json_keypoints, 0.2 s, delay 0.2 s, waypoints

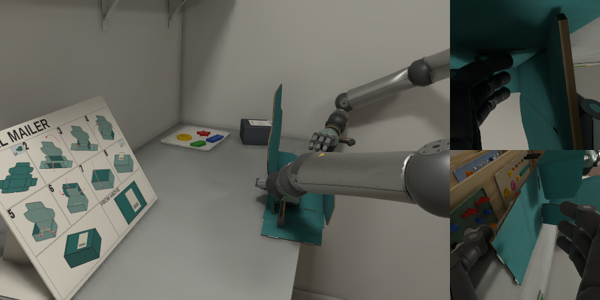R 486 -385 875, 23 90 -37, 9 36 93, 76, tips 0 -48 145, 23 46 147, 0 46 146, -23 46 146. L 583 -47 886, 24 -83 -51, 97 19 16, 36, tips 0 30 145, 23 -22 143, 0 -25 146, -23 -25 146. Base. Camera 494 920 1325, 23 -92 -33, -96 -26 7
{"right": {"points": [458.7, -493.1, 920.0, 482.0, -402.9, 830.4, 490.9, -367.9, 919.9], "thumb": [0.0, -47.9, 144.9], "index": [23.0, 46.3, 146.8], "middle": [0.0, 46.3, 146.3], "ring": [-23.0, 46.2, 146.4]}, "left": {"points": [553.8, 52.8, 946.9, 610.0, -41.3, 890.6, 555.3, -51.8, 881.7], "thumb": [0.0, 29.5, 145.0], "index": [23.0, -21.8, 142.6], "middle": [0.0, -24.7, 146.2], "ring": [-23.0, -24.7, 146.1]}, "base": [0.0, 0.0, 0.000]}

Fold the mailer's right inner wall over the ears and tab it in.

{"right": {"points": [456.6, -483.7, 979.9, 479.6, -393.1, 890.7, 488.0, -358.3, 979.6], "thumb": [0.0, -47.5, 145.1], "index": [23.0, 46.0, 146.5], "middle": [0.0, 46.3, 146.2], "ring": [-23.0, 46.1, 146.5]}, "left": {"points": [553.1, 55.9, 926.4, 609.7, -36.8, 868.7, 557.3, -47.3, 859.6], "thumb": [0.0, 26.0, 143.7], "index": [23.0, -24.4, 146.6], "middle": [0.0, -24.9, 146.1], "ring": [-23.0, -23.4, 146.1]}, "base": [0.1, 0.2, 0.001]}
